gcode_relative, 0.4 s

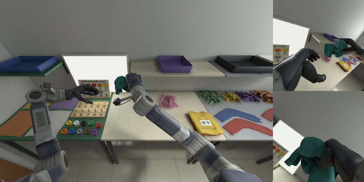R 604 48 1201, 74 20 -64, 62 17 77, 9, tips 18 41 122, 20 65 126, 4 65 125, -13 59 122, -28 60 109. L 531 245 1153, -10 -87 -49, -97 19 -14, 62, tips 15 -8 125, 21 -85 126, 4 -85 125, -12 -85 122, -27 -84 111. Base. Head 0 40. Camera 120 2 1542, 77 0 -64, 0 -100 0

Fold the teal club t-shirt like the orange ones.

T1 G91 G1 X0.0 Y0.0 Z0.0 A0.0 B0.0 C0.0 S0.0
T2 G91 G1 X28.2 Y-22.5 Z-3.3 A-13.9 B7.2 C0.6 S58.6
T2 M100 (thumb) 0.2 -0.2 -0.1
T2 M100 (index) -0.1 0.8 -0.5
T2 M100 (middle) 0.0 -0.2 0.0
T2 M100 (ring) 0.1 0.9 0.0
